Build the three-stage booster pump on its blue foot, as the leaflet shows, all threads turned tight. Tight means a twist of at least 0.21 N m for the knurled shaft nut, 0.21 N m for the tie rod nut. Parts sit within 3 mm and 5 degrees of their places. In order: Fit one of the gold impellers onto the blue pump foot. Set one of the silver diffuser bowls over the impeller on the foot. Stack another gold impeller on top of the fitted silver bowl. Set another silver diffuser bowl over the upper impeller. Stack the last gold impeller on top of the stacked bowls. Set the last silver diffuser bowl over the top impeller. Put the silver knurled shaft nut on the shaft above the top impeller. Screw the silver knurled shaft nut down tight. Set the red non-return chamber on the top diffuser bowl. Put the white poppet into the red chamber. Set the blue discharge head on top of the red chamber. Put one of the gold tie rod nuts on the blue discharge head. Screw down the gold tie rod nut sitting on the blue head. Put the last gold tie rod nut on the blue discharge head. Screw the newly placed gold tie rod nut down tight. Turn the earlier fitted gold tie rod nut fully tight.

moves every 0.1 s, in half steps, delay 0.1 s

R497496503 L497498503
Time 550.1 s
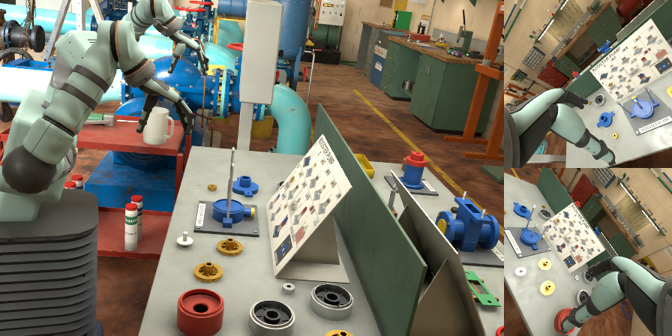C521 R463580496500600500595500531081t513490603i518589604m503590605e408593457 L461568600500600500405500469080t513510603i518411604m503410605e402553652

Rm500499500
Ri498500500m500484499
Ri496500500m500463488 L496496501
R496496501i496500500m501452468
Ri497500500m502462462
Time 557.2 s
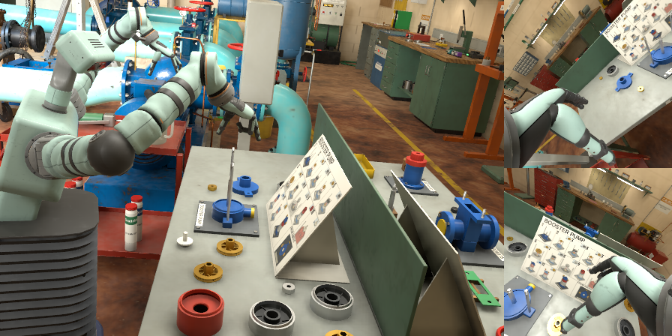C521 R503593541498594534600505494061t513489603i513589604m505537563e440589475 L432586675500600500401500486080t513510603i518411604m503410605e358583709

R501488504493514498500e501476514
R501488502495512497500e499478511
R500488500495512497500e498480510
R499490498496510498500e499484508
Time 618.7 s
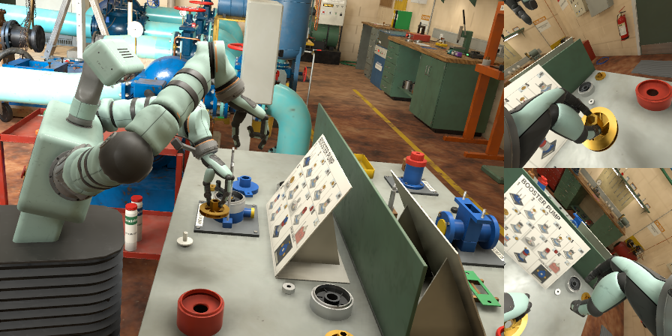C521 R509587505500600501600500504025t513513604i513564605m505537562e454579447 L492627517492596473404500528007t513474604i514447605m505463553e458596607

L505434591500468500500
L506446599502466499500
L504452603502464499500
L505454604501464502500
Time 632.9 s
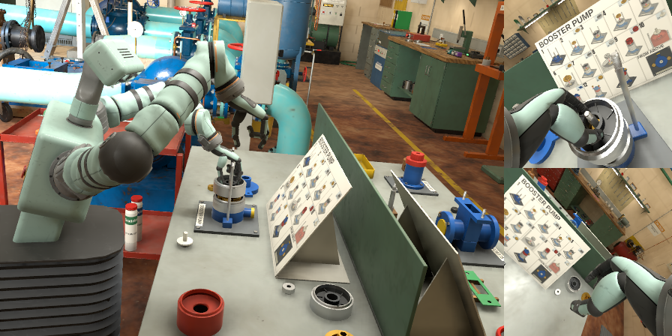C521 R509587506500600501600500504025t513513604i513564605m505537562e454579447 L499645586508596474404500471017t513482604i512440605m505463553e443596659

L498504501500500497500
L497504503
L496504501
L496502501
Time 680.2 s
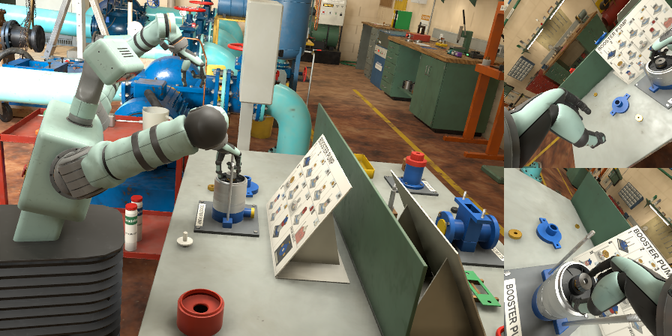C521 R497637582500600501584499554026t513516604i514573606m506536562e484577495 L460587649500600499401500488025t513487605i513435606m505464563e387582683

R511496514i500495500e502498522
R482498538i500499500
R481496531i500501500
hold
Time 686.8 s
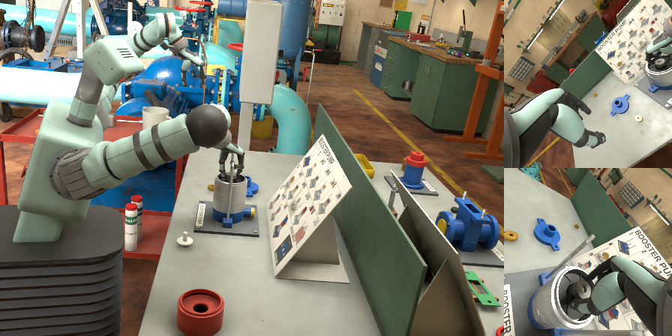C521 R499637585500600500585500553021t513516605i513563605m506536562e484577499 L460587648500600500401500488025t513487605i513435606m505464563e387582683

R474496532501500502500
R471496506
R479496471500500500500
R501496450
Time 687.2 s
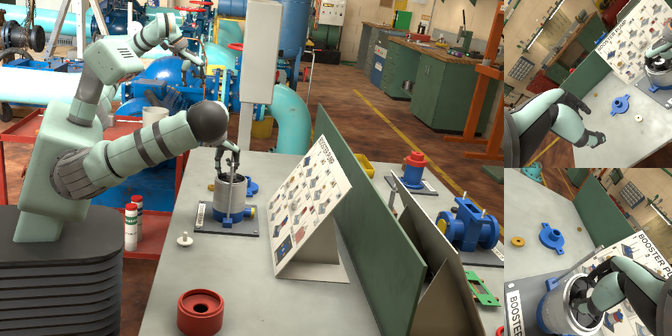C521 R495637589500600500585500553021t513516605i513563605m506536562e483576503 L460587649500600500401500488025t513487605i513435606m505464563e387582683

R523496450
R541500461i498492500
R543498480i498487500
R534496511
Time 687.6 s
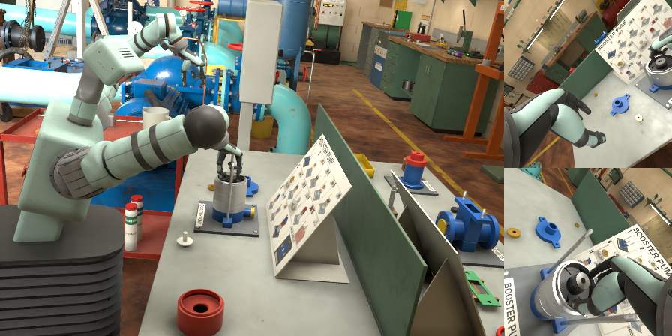C521 R499637580500600500584500554023t513516605i513567606m506536562e483577494 L460587649500600500401500488025t513487605i513435606m505464563e387582683

R519498539i499499500
R497498549
R476498546i500502500
R459496531
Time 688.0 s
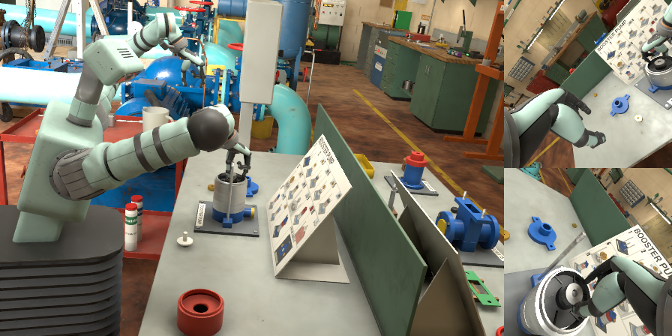C521 R503637586500600499585501553026t506510604i512562606m506536562e485579500 L460587648500600500401500488025t513487605i513435606m505464563e387582683

R453496512t510511500e490480519
R462498485
R477496459t501502500
R501496448t499500500
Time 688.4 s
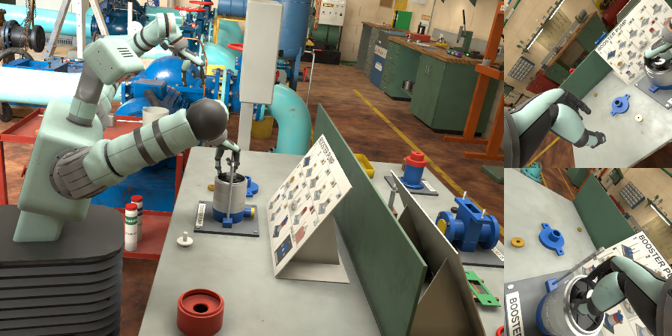C521 R495637589500600500585500553021t514516604i513563606m506536562e483575503 L460587649500600500401500488025t513487605i513435606m505464563e387582683

R523496450
R540500460t499499500i498492499
R543498480i499488499
R534496513
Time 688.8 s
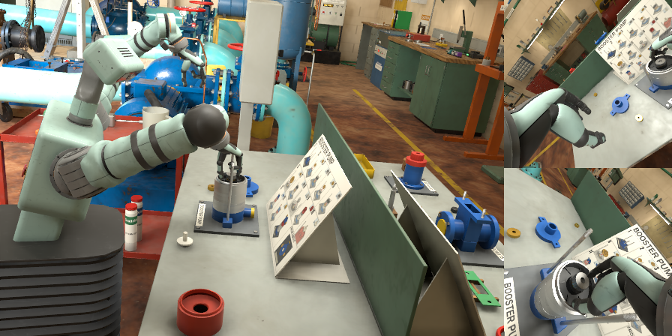C521 R499637580500600500584500554023t513516604i513567606m506536562e483577494 L461587649500600500401500488025t513487605i513435606m505464563e387582683

R519498539i500499500
R497498549i500501500
R474496547
R459496531t508506500
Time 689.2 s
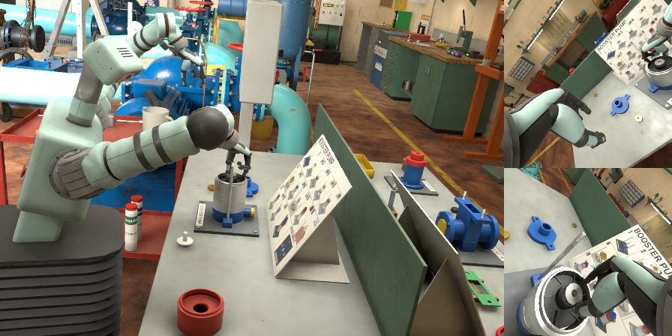C521 R504637586500600499585501553026t506510604i513562605m506536562e485578500 L460587648500600500401500488025t513487605i513435606m505464563e387582683

R453496512t511512500
R460496483t505507500
R477496459t501502500
R501498448t499499500
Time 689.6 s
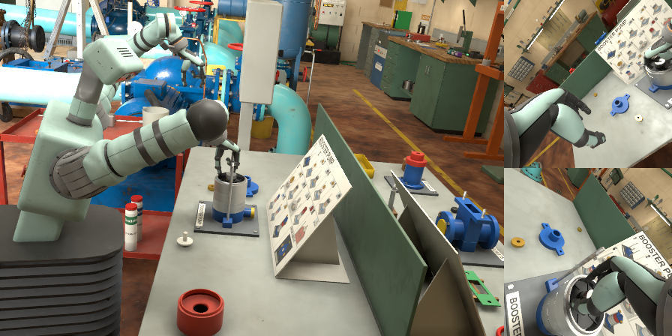C521 R495637589500600500585500553020t514517604i513563605m506536562e483575503 L460587649500600499401500488025t513487605i513435606m505464563e387582683

R522498448
R542498460t499499500
R549500475i495489499
R538498508i498492499
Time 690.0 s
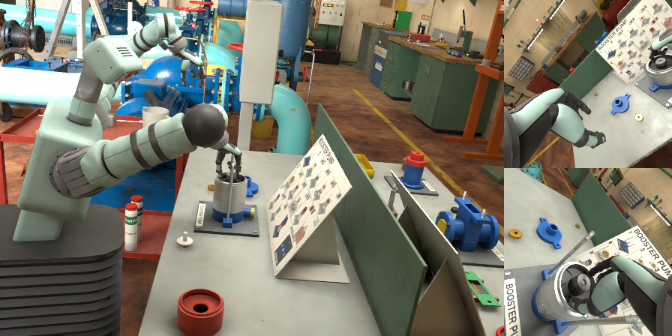C521 R499637581500600500584500554024t514516604i514569606m506536562e483577494 L460587649500600499401500488025t513487605i513435606m505464563e387582683

R519496539i499498500
R493496552i500501500
R474496547
R459496531
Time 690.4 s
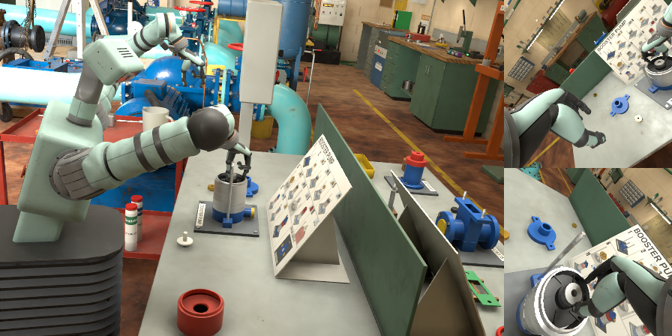C521 R504637586500600499585501553025t505511604i512562605m506536562e485578500 L460587648500600500401500488025t513487605i513435606m505464563e387582683

R452496514t515509501
R460498486t507507500
R475496461t501502500
R501496448
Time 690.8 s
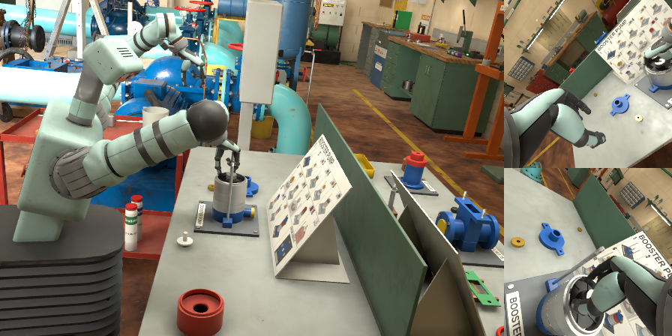C521 R495637589500600500585500553021t514516604i513563605m506536562e483576503 L460587649500600500401500488025t513487605i513435606m505464563e387582683

R522498448
R544500459i496495500
R545498479i496488500
R515500511i499492500
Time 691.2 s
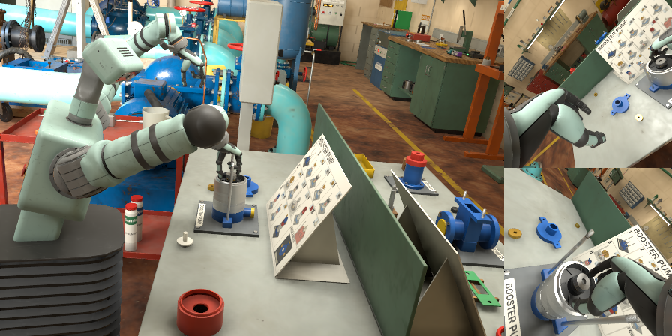C521 R499637581500600500584500554023t513516604i513568605m506536562e483577494 L460587649500600499401500488025t513487605i513435606m505464563e387582683

R483502540i500498500e501492548
R481500534i501501500
hold
Ri500501500
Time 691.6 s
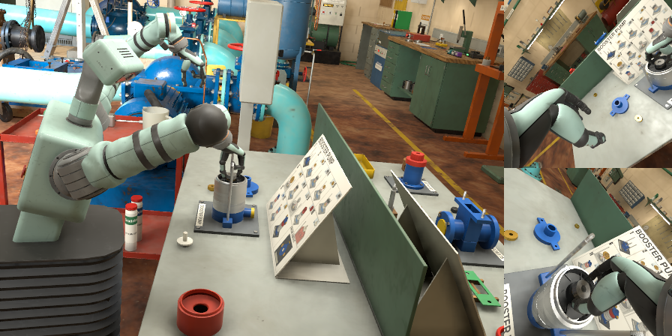C521 R499638585500600500585500553020t513516604i512562605m506536562e484576499 L460587648500600500401500488025t513487605i513435606m505464563e387582683

hold
hold
hold
Rt499504500i500495500
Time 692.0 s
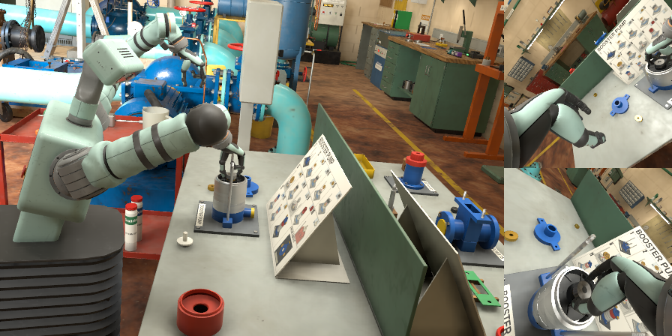C521 R499638585500600500585500553021t513516604i513563605m506536562e484576499 L460587648500600500401500488025t513487605i513435606m505464563e387582683

hold
Rt500504500i500495500
Rt500499500i500494500
Rt501500500i500498500
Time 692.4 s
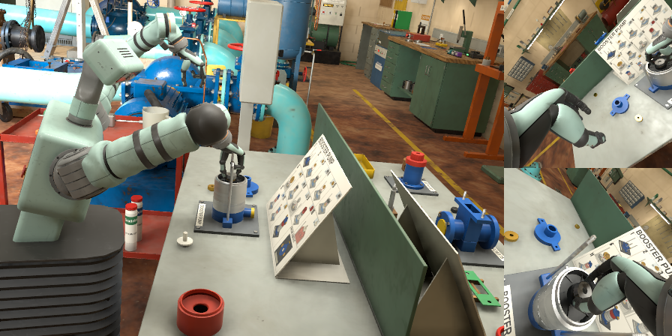C521 R499638585500600500585500553017t512518604i513559605m506536562e484576500 L460587648500600500401500488025t513487605i513435606m505464563e387582683

Rt501515496i502485495m500500499
Rt503529490i505472488m500500497
Rt504537483i507465481
Rt504538482i507464480m500500497
Rt504539481i508463479m500500497
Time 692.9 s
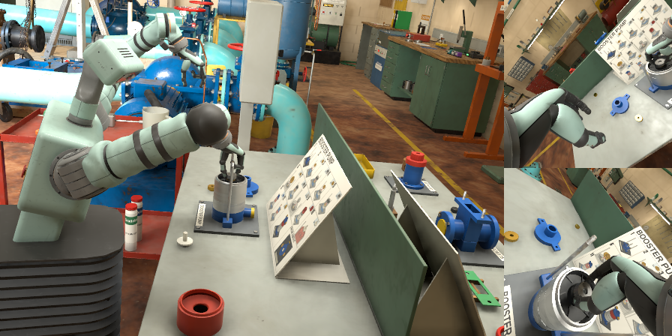C521 R499638586500600500585500553012t514521604i513556605m506536560e484577500 L460587649500600500401500488025t513487605i513435606m505464563e387582683

Rt504538481i508463478
Ri507463478m500500497
hold
R501496494500508500500
R501496494500520500500m500500498
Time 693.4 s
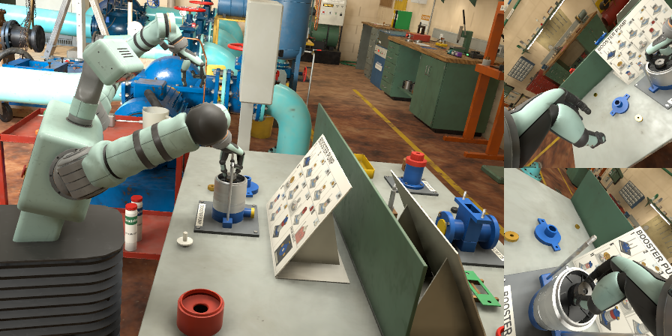C521 R499638586500600500585500553012t514522604i513556605m506536556e484577500 L460587648500600500401500488025t513487605i513435606m505464563e387582683

R501496494500528500500
R501496494500530500500
R501496494500532500500m500501499
R501496494499532498500
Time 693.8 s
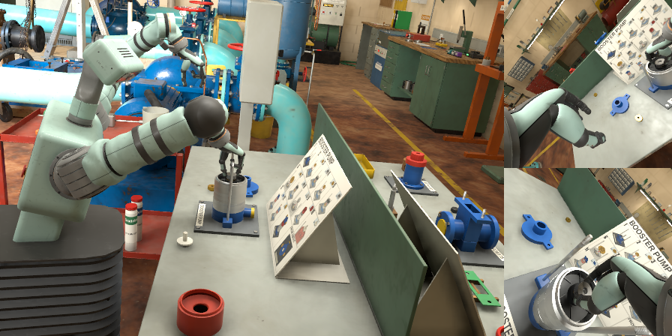C521 R499638586499600500593500537012t513522604i514556605m506536554e482573504 L460587649500600500401500488025t513487605i513435606m505464563e387582683

R501496494499532498500
R499496493500532500500
R499496493500532500500
R499496493500532500500
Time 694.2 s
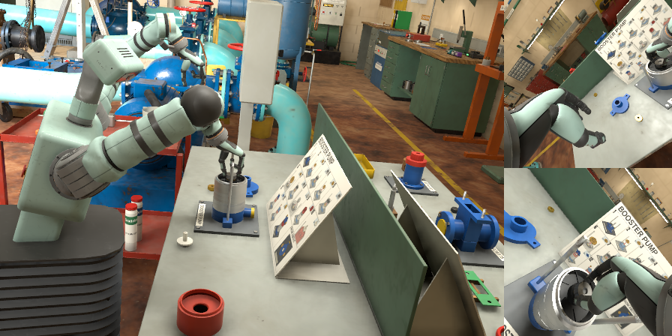C521 R499638586500600500599500514012t513522604i514556605m506537553e479569510 L460587649500600500401500488025t513487605i513435606m505464563e387582683

R499496493500524500500
R499496493499512498500
hold
hold
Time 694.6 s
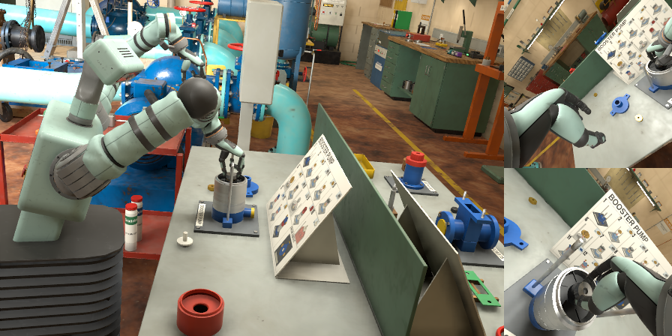C521 R499638586500600500600500497012t511522604i514556605m506537553e476567515 L460587649500600500401500488025t513487605i513435606m505464563e387582683

Rt508538480m500501499
hold
hold
R499496493500516500500
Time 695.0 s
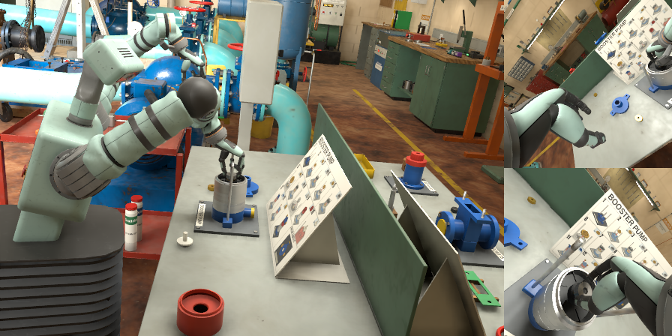C521 R499638586500600500600500497013t512522604i514556605m506538553e476567515 L460587649500600500401500488025t513487605i513435606m505464563e387582683

R499496493500530500500
R499496493500534500500
R499496493500534500500
R499496493500522500500
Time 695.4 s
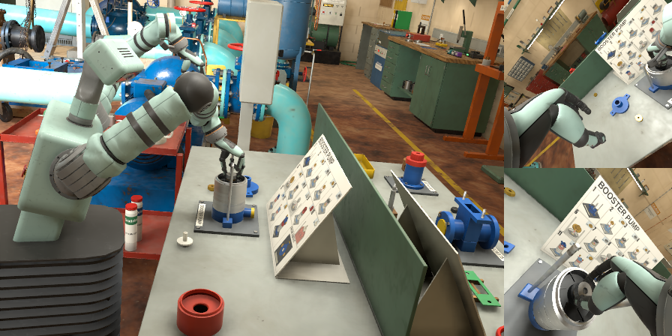C521 R500638586500600500597500477013t511522604i515556605m506538553e474565520 L460587649500600500401500488025t513487605i513435606m505464563e387582683

hold
R498496491t510538480
hold
hold
